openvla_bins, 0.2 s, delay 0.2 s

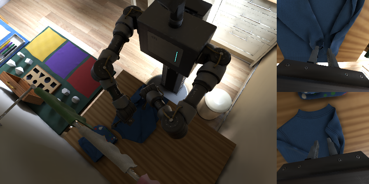R -84 187 1119, -4 28 96, -79 -59 14, 28. L 50 51 1162, -13 22 97, -78 -62 3, 28. Base. Camera 1949, -8 -37 -93

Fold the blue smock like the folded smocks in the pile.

114 119 125 122 137 125 64 149 144 115 122 135 126 65 128 128 128
